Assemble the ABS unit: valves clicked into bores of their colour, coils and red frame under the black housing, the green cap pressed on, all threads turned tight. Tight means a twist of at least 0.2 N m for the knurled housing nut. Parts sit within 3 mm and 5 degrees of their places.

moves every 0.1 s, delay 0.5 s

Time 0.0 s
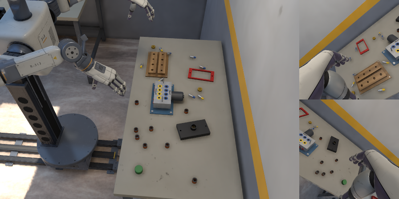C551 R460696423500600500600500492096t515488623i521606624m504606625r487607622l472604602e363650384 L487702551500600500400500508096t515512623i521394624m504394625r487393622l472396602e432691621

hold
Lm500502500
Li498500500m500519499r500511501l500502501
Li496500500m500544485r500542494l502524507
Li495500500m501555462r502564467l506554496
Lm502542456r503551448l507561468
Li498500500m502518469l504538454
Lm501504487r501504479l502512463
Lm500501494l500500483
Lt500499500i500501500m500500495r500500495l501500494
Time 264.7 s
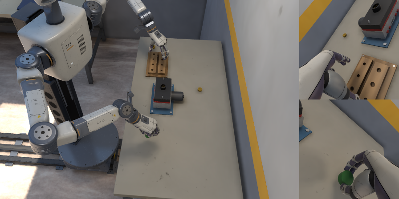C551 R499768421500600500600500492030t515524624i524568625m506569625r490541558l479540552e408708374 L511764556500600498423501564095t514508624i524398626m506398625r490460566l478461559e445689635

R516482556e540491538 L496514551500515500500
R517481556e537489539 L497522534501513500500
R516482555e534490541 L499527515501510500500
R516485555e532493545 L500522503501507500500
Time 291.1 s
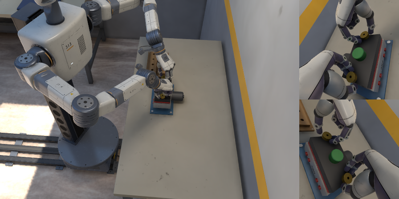C551 R517762471500600499583500556027t515525624i523568625m506567625r490539561l478540555e441700398 L519762504500600501431499572027t515475624i524433625m506432625r490458559l478460554e493701604

R501500499499447500500r500501501 L501500500501448500500l500499501e520510451
R500499501500461500500r500501501 L500500500501462500500r500499501l500499501
R500499501500482500500r500501501 L500500500501482500500r500499501
Rl501499501
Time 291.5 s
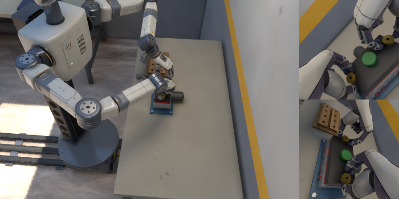C551 R517762471500600500541500591028t515525624i523568625m506568625r490539564l478540557e442708400 L519762504500600500403500525027t515475624i524432625m506432625r490461564l479462558e498704595

hold
hold
hold
hold
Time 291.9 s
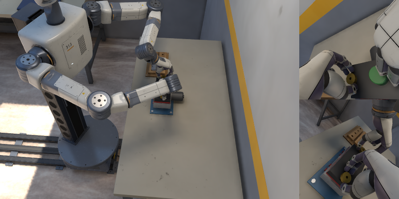C551 R517762471500600501484499599028t515525624i523568625m506568625r490540565l478540559e450713415 L520762504500600499405500468028t515475624i524432625m506432625r490460565l478461559e505708579

R501501500 L500501500
hold
hold
hold
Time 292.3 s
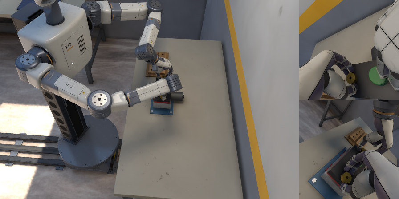C551 R517762470500600500483500599028t515525624i523568625m506568625r490540566l479539560e451712416 L519762503500600500406500467028t515475624i524432625m506432625r490460566l478461559e506708577

R500500500500508500500t500505500i500496500m500496500 L500500500500508500500t500496501i500504501m500505500
R500500500500518500500 L500500500500518500500
R500500499500533500500 L500500500500533500500t500496500i500504500
R499500500500544499500t501505499i500499500e478496463 L500500500500544500500t501492498i499503499m500502499r500500499e484489542
R499500501501547499500t503519494i499493498m500494497r500500498l500500498 L500500501500548500500t500496499i500501499r500500501
